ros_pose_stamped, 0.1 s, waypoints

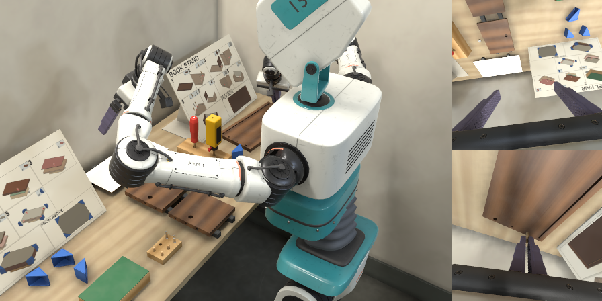R 495 -626 848, 13 -49 -87, 97 25 0, 6. L 543 200 1182, 57 0 -82, 0 100 0, 128. Base. Camera -360 1035 1947, 45 -67 -59, -83 -56 0
right_pose: {position: {x: 0.4953, y: -0.6262, z: 0.8475}, orientation: {x: 0.592, y: 0.763, z: -0.158, w: 0.206}}
right_gripper: {position: 0.0063}
left_pose: {position: {x: 0.5430, y: 0.2003, z: 1.1820}, orientation: {x: -0.002, y: 0.954, z: 0.001, w: 0.299}}
left_gripper: {position: 0.1280}
base: {forward: 0.0000, left: 0.0000, turn_left: 0.000}

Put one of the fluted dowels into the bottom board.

right_pose: {position: {x: 0.4956, y: -0.6256, z: 0.8302}, orientation: {x: 0.596, y: 0.760, z: -0.156, w: 0.206}}
right_gripper: {position: 0.0000}
left_pose: {position: {x: 0.5430, y: 0.2006, z: 1.1814}, orientation: {x: -0.003, y: 0.954, z: 0.000, w: 0.301}}
